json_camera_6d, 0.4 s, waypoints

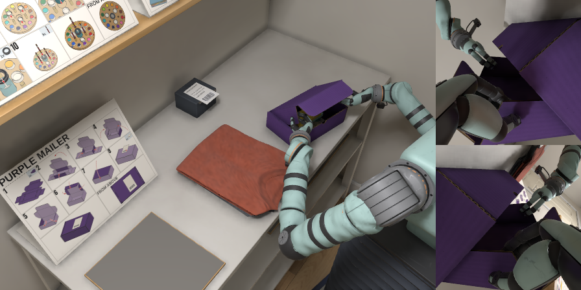R 437 -188 1594, -74 -39 54, -66 54 -52, 20, tips 13 22 104, 18 55 105, 4 54 105. L 256 -91 1500, -44 -56 70, -90 33 -30, 0, tips 14 -38 101, 18 -47 104, 3 -47 104. Base. Camera 1140, 0 -69 -72
{"right": {"position": [0.437, -0.188, 1.594], "rotation": [0.092, 0.746, 0.660, -0.662, 0.541, -0.519], "gripper": 0.020, "thumb": [0.013, 0.022, 0.104], "index": [0.018, 0.055, 0.105], "middle": [0.004, 0.054, 0.105]}, "left": {"position": [0.256, -0.091, 1.500], "rotation": [0.056, 0.759, 0.649, -0.895, 0.326, -0.304], "gripper": 0.000, "thumb": [0.014, -0.038, 0.101], "index": [0.018, -0.047, 0.104], "middle": [0.003, -0.047, 0.104]}, "base": [0.000, 0.000, 0.000]}

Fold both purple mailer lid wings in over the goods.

{"right": {"position": [0.483, -0.181, 1.576], "rotation": [0.094, 0.752, 0.653, -0.663, 0.536, -0.522], "gripper": 0.026, "thumb": [0.013, 0.020, 0.104], "index": [0.018, 0.058, 0.105], "middle": [0.004, 0.058, 0.106]}, "left": {"position": [0.256, -0.091, 1.501], "rotation": [0.058, 0.763, 0.644, -0.895, 0.326, -0.305], "gripper": 0.000, "thumb": [0.015, -0.062, 0.087], "index": [0.016, -0.023, 0.089], "middle": [0.004, -0.040, 0.101]}, "base": [0.000, 0.000, 0.000]}
